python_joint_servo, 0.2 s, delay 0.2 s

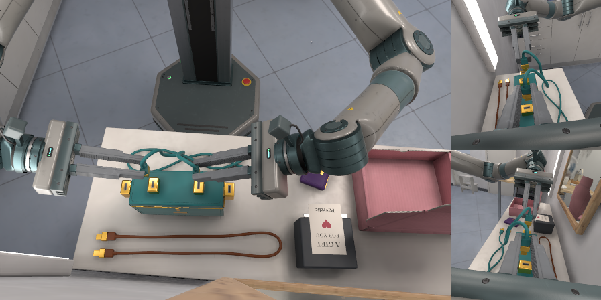R joints 64 33 -53 86 -59 63 -57, 667 -19 1029, -5 94 -34, 100 5 0, 19. L joints 67 42 -54 91 -64 67 -49, 665 103 1030, 3 -86 -50, -100 -4 0, 19. Torso joints 662. Camera 849 167 1594, -38 -3 -93, -7 100 -1
right.servo_j([1.108, 0.582, -0.930, 1.498, -1.028, 1.102, -0.992])
right.gripper.move(0.019)
left.servo_j([1.162, 0.739, -0.939, 1.585, -1.119, 1.177, -0.861])
left.gripper.move(0.019)
torso.move(0.662)

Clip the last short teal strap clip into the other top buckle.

right.servo_j([1.092, 0.588, -0.923, 1.510, -1.028, 1.077, -0.987])
right.gripper.move(0.000)
left.servo_j([1.152, 0.743, -0.935, 1.594, -1.121, 1.159, -0.856])
left.gripper.move(0.000)
